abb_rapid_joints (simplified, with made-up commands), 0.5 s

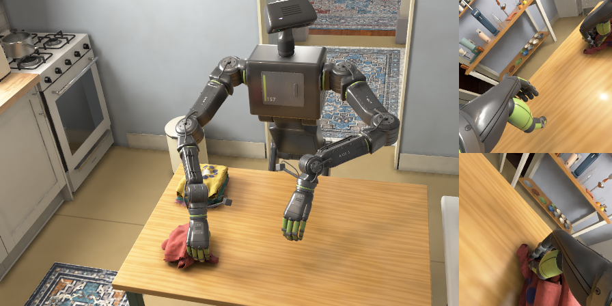R joints 68 20 -81 47 62 -41 19, 683 -151 19, 0 -1 -100, 96 27 0, 0, tips 15 35 124, 20 48 125, 4 49 125, -12 47 122, -28 49 110. L joints 80 36 -88 85 59 -56 44, 608 139 131, -1 -1 -100, -97 24 1, 50, tips 15 -14 124, 21 -79 125, 4 -79 125, -12 -80 121, -27 -81 109. Torso joints 442. Base. Camera 1893 431 1352, -77 -29 -56, -29 95 -9
T_ROB_R: MoveAbsJ [67.8,19.8,-80.9,47.3,61.9,-41.1,18.5], v10, fine, tool0;
T_ROB_R: g_MoveTo 0.0;
T_ROB_R: Set_thumb [15.1,34.6,123.7];
T_ROB_R: Set_index [20.1,47.9,124.7];
T_ROB_R: Set_middle [4.4,49.0,125.4];
T_ROB_R: Set_ring [-12.1,47.4,121.8];
T_ROB_R: Set_little [-27.6,49.2,109.5];
T_ROB_L: MoveAbsJ [80.1,36.1,-88.0,85.1,58.8,-56.2,43.5], v10, fine, tool0;
T_ROB_L: g_MoveTo 49.8;
T_ROB_L: Set_thumb [15.1,-14.5,124.2];
T_ROB_L: Set_index [21.1,-79.0,125.4];
T_ROB_L: Set_middle [4.0,-79.5,125.4];
T_ROB_L: Set_ring [-12.4,-79.9,121.3];
T_ROB_L: Set_little [-27.3,-81.4,109.4];
Set_torso [441.7];
Set_base [0.0,0.0,0.0];

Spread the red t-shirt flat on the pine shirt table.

T_ROB_R: MoveAbsJ [70.0,22.2,-80.5,53.7,60.1,-45.4,22.4], v60, fine, tool0;
T_ROB_R: Set_thumb [17.9,61.4,112.6];
T_ROB_R: Set_index [19.3,32.2,116.9];
T_ROB_R: Set_middle [4.9,40.4,121.0];
T_ROB_R: Set_ring [-12.5,47.4,121.7];
T_ROB_R: Set_little [-27.1,49.6,109.3];
T_ROB_L: MoveAbsJ [80.1,36.2,-88.0,85.3,58.7,-56.2,43.7], v10, fine, tool0;
T_ROB_L: g_MoveTo 49.9;
T_ROB_L: Set_thumb [15.2,-14.3,124.2];
T_ROB_L: Set_middle [4.1,-79.5,125.3];
T_ROB_L: Set_ring [-12.4,-80.0,121.3];
T_ROB_L: Set_little [-27.2,-81.6,109.3];
Set_base [0.0,-0.2,0.0];
